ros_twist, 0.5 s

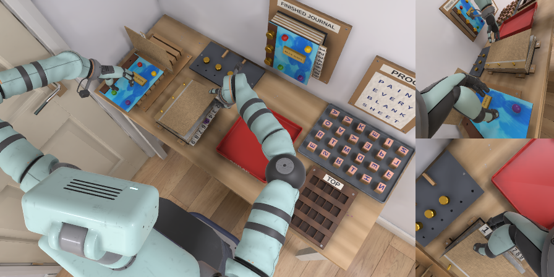R 553 148 75, 6 88 -47, -3 -47 -88, 20, tips 12 24 104, 20 56 105, 5 56 105. L 414 423 119, 0 0 -100, -83 55 0, 38, tips 12 -14 104, 20 -65 106, 5 -65 105. Base. Camera 163 -223 1029, 24 29 -92, 54 -83 -12

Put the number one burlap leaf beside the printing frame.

right_twist: {linear: {x: -0.111, y: 0.014, z: 0.007}, angular: {x: 0.47, y: -0.04, z: 0.00}}
right_gripper: {position: 0.020}
right_thumb: {thumb_x: 0.000, thumb_y: 0.000, thumb_z: 0.000}
right_index: {index_x: 0.000, index_y: 0.000, index_z: 0.000}
right_middle: {middle_x: 0.000, middle_y: 0.000, middle_z: 0.000}
left_twist: {linear: {x: 0.000, y: 0.000, z: 0.000}, angular: {x: 0.00, y: 0.00, z: 0.00}}
left_gripper: {position: 0.038}
left_thumb: {thumb_x: 0.000, thumb_y: 0.000, thumb_z: 0.000}
left_index: {index_x: 0.000, index_y: 0.000, index_z: 0.000}
left_middle: {middle_x: 0.000, middle_y: 0.000, middle_z: 0.000}
cmd_vel: {linear: {x: 0.000, y: 0.000}, angular: {z: 0.000}}
